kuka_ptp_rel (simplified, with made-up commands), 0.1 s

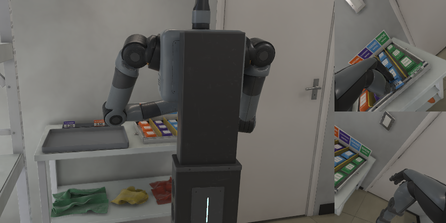R joints 9 -3 14 143 3 -115 -10, 424 -316 252, 0 0 -100, 100 0 0, 96, tips 17 -13 122, 29 106 123, 6 107 125, -18 107 121. L joints 21 25 -72 122 -10 -98 81, 388 -22 84, 0 0 -100, -100 -6 0, 0, tips 17 -38 124, 24 -54 125, 6 -55 125, -13 -42 58. Torso joints 758. Base. Camera -1057 233 511, 97 -11 -24, -10 -99 2

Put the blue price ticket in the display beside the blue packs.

R: PTP_REL {A1 -0.01, A2 0.00, A3 0.06, A4 0.02, A5 0.05, A6 -0.01, A7 -0.03}
L: PTP_REL {A1 0.05, A2 -0.32, A3 -0.02, A4 -0.27, A5 0.02, A6 -0.39, A7 0.05}
L: GRIP(0.0)
